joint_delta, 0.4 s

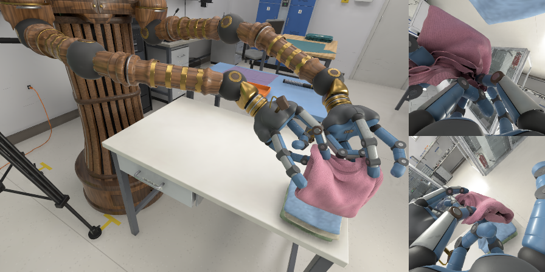R joints -12 91 -96 43 -144 38 60, 1034 296 920, 87 32 -37, -31 -23 -92, 1, tips 0 -13 180, 139 0 161, 1 8 176, 26 0 113. L joints 26 103 -145 35 36 34 77, 1122 353 918, 80 -45 -41, -18 48 -86, 2, tips 0 5 176, -26 0 113, -2 -16 180, -52 0 179. Torso joints 76. Base. Camera 1206 -159 1231, -68 46 -57, 53 85 6

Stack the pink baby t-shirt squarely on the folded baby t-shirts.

R501503502501503502497499t500512493i499500500m499493496r500500500 L500505500502499500503498t500496498i500500501m502513493r500500500 T457 B500500500
